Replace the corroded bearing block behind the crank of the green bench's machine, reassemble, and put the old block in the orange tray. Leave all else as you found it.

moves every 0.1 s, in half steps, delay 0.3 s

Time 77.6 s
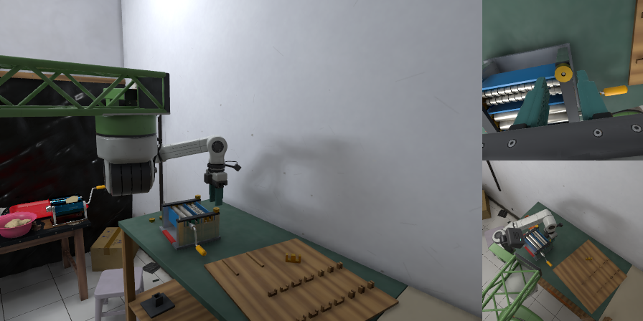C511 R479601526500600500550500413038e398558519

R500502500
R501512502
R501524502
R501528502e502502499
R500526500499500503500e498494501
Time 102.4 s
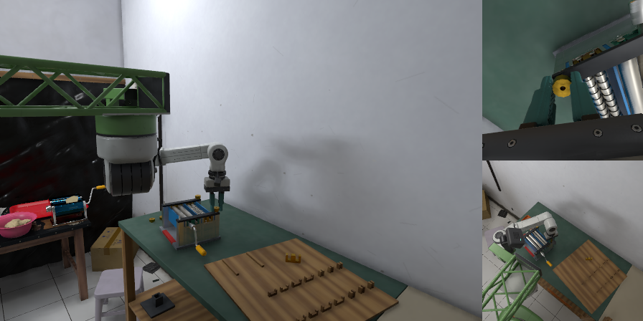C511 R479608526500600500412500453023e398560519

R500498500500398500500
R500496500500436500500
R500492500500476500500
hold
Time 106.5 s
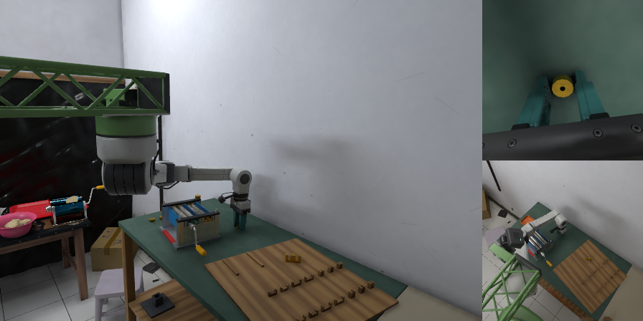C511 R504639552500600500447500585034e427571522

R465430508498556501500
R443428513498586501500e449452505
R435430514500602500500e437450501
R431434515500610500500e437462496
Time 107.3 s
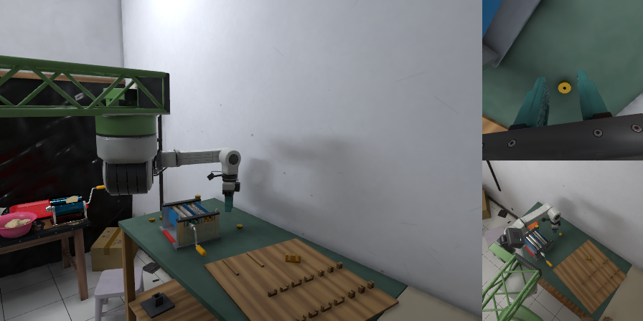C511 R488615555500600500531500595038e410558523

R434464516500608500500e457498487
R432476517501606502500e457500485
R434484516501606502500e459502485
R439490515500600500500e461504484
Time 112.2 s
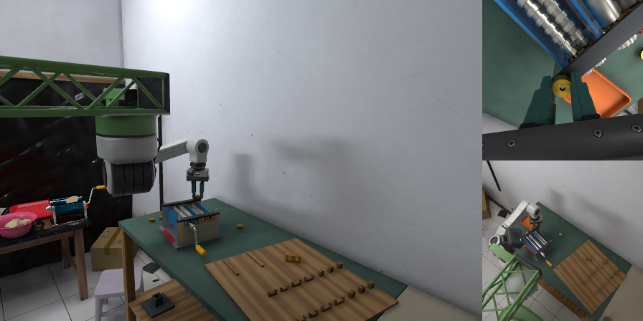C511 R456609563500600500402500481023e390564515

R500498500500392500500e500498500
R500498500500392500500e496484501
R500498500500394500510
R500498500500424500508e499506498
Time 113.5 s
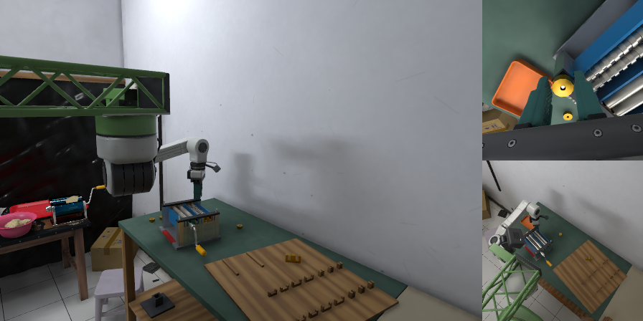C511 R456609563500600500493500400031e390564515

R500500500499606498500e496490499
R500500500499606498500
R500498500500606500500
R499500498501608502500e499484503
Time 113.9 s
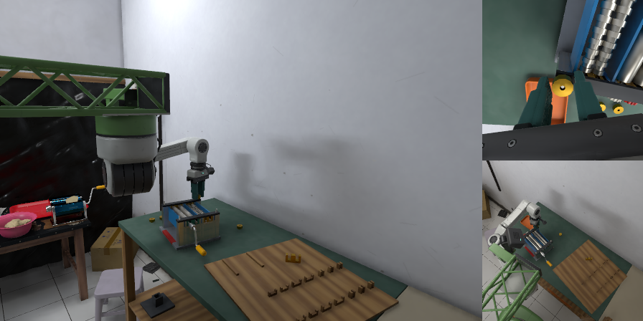C511 R456609563500600500429500430031e389561515

R499500498500608500500
R500498500500606500500
R500498500500606500500
R500498500500606500500
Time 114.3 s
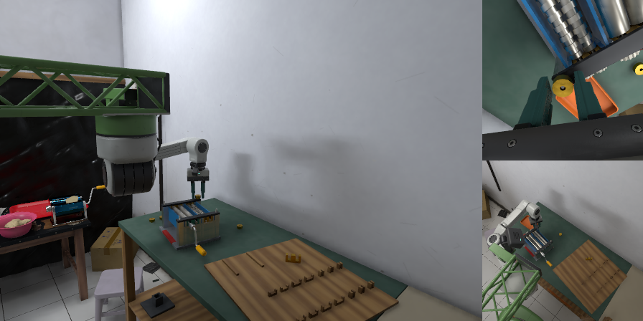C511 R456609563500600500400500501031e389559515

R500500500500606500500
R500500500500606500500
R500500500500606500500
R500498500500606500500
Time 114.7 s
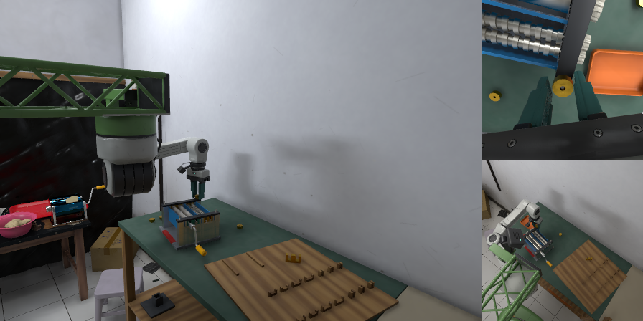C511 R456609563500600500430500571031e389559515

R500498500502606499500
R499500498502608499500
R499500498500608500500
R500500500500606500500e502508499
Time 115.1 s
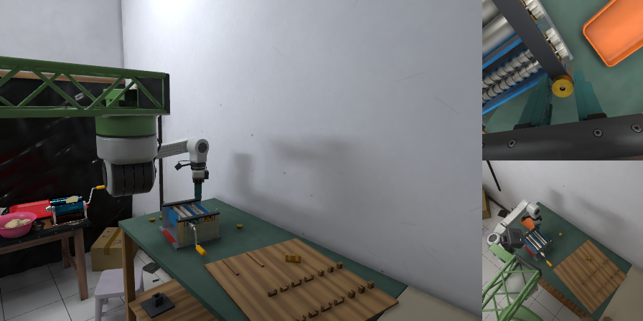C511 R456609563500600499500501600031e389558515

R500498500500606500500
R500500500500606500500
R500500500500606500500
R500500500500606500500
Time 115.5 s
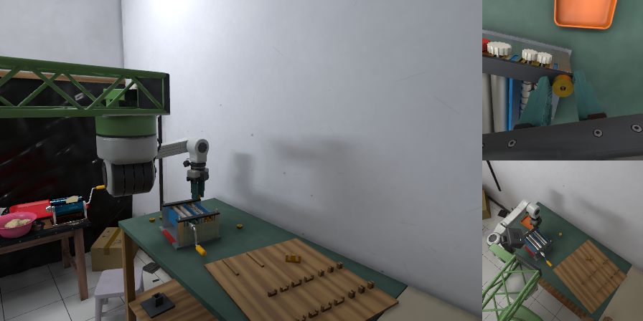C511 R456609563500600500571500570031e389559515

R500498500500576500500
R500498500500534500500
hold
R499500498500500500469
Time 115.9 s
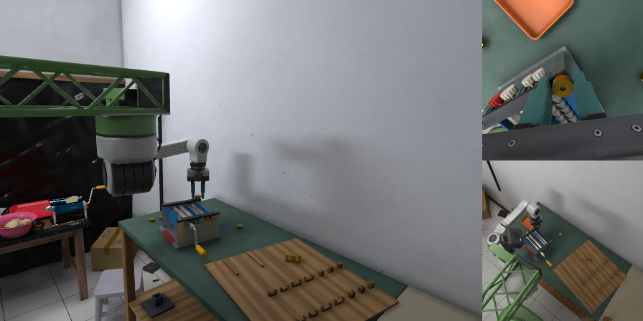C511 R456609563499600500600501502031e389559515

hold
hold
hold
hold
hold
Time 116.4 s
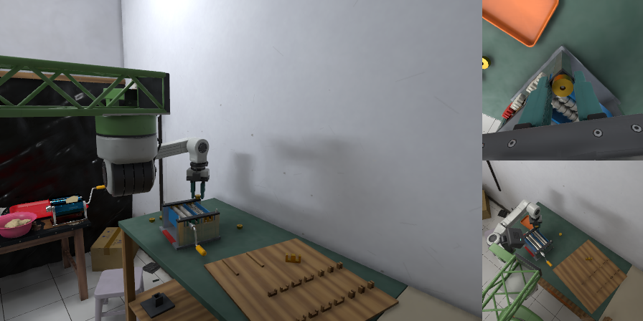C511 R456609563499600500600501495031e389559515

hold
hold
R500498500500456500500
R500498500500412500500
R500498500500394500500
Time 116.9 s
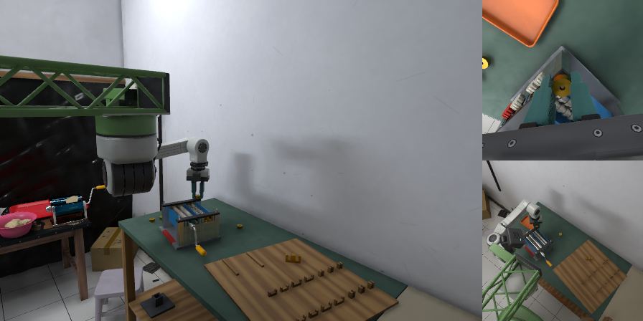C511 R456609563500600500600500495023e389559515

R500498500500394500500e502510499
R498498501500394500500
R498498501500394500500
R498498501500392500500e502508499
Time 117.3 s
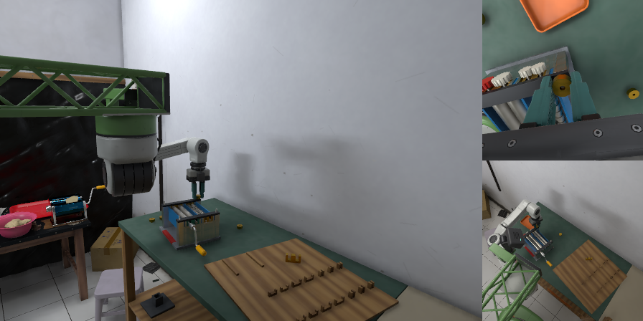C511 R456609563500600500580500560023e390561515

R498498501500392500500
R497498499500394500500
R497498499500394500500e498494501
R497498499500394500500e496486501
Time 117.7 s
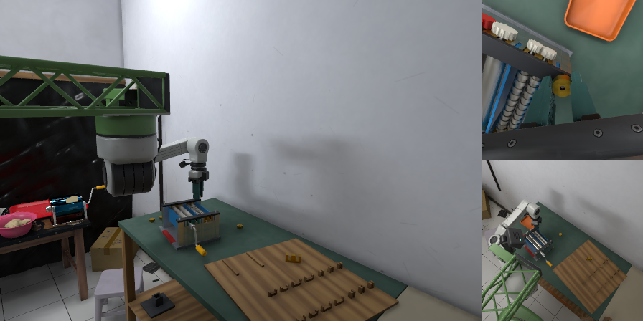C511 R456609563500600500513500599023e390564515

R497498499500392500500
R497498499500392500500e499508498
R499498498500394500500
R499498498500394500500e496492499
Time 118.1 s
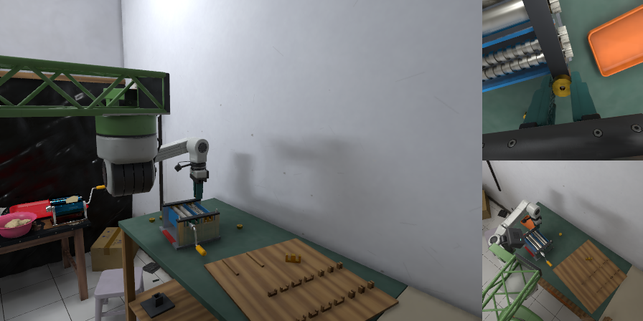C511 R456609563500600500439500580023e390564515

R499498498499394498500e496486501
R499498498499394498500
R499498498499394498500
R499498498499394498500e499508498
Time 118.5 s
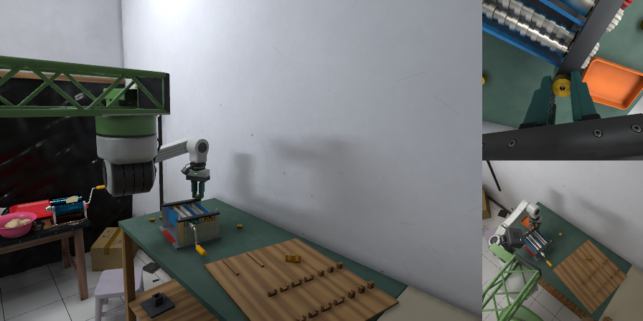C511 R456609563500600500401500514023e390563515

R499498498499392498500e494486500
R499498498499392498500
R499498498500394500500e500502500
R499498498500394500500
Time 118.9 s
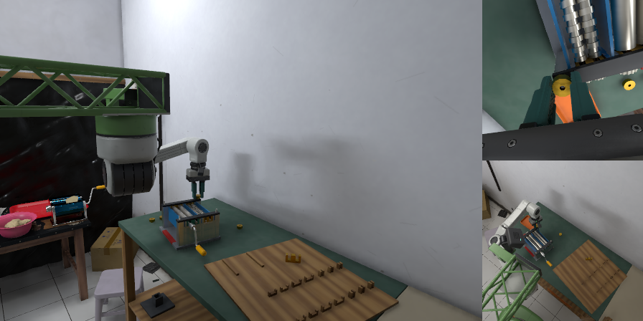C511 R456609563500600500420500439023e390564515

R499498498500400500510
R500498500500436500508
hold
hold
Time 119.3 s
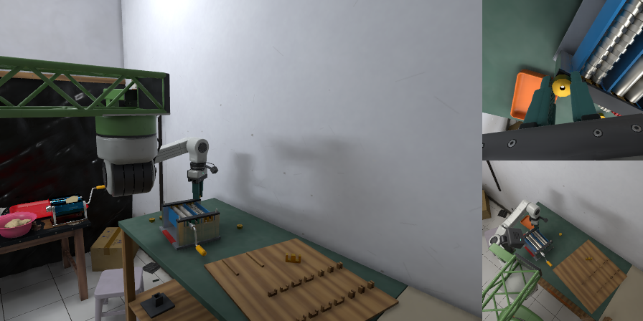C511 R456609563500600500485500401023e391566515

hold
hold
R501500497500508500500e498492501
R501500497500544500500e496486501
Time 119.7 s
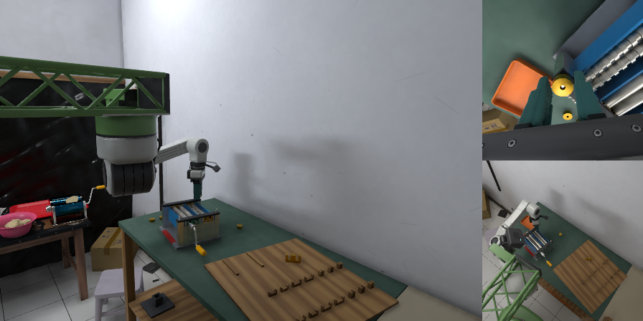C511 R456609563500600500495500400031e391566515

R500498500500584500500
R500498500500606500500
R500500500500610500500e494484500
R500500500500608500500
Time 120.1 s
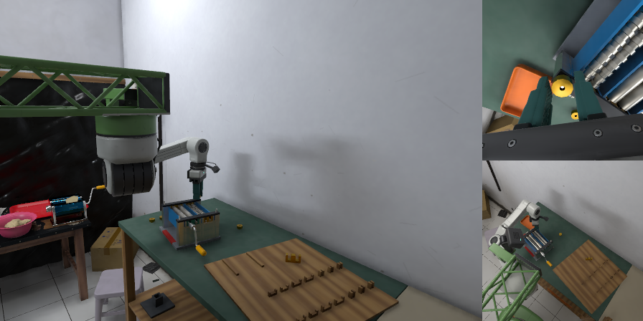C511 R456609563500600500464500407031e390564515

R498498501500608500500
R500500500499610498500e496490499
R500498500500610500500
R499498498500608500500
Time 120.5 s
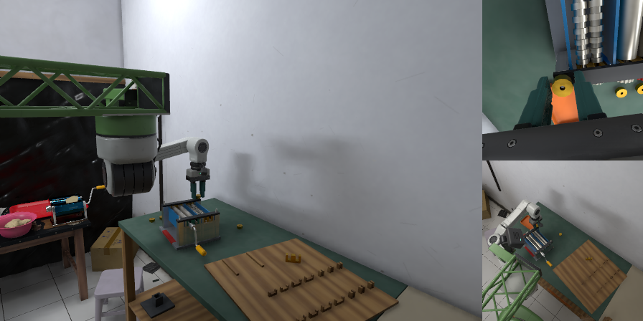C511 R456609563500600500408500461031e389562515

R501500497500608500500e498490501
R500500500500610500500
R500498500500610500500
R500500500500610500500
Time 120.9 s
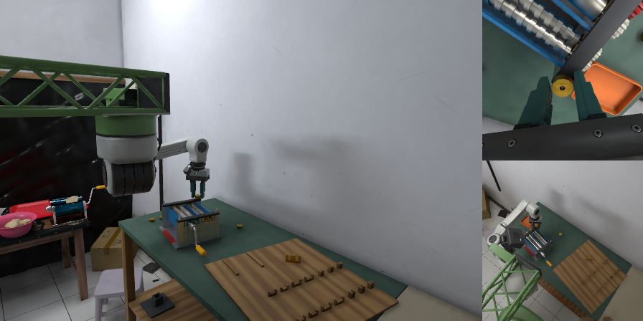C511 R456609563500600500408500539031e389560515

R500500500500610500500
R500500500500608500500
R500498500502608499500
R500498500502610499500
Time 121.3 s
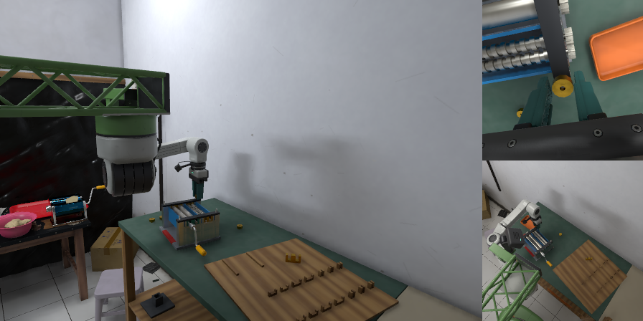C511 R456609563500600499465501594031e389559515

R499498498500610500500
R499500498500610500500
R500500500500608500500
R500500500500608500500e502508499
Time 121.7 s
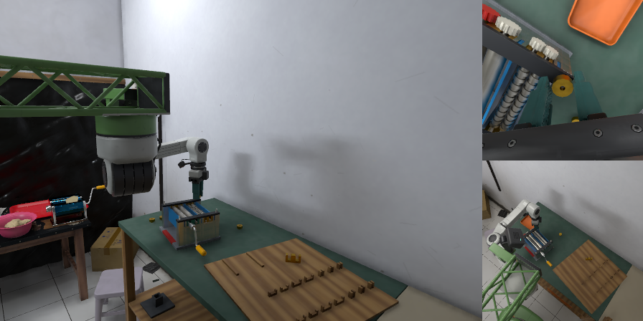C511 R456609563500600500543500590031e389558515

R500498500500610500500
R500498500502610499500
R500500500502610499500
R500500500500608500500
